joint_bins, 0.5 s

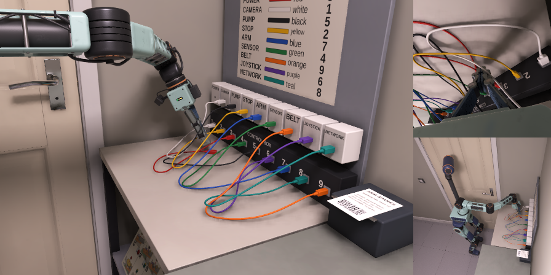R joints 10 89 76 69 -112 79 97, 704 179 40, 38 -24 -89, 54 84 0, 0. Torso joints 395. Base. Camera 249 -744 405, 42 84 -33, 90 -44 1

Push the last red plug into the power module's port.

138 129 131 131 141 127 118 33 128 128 128 128
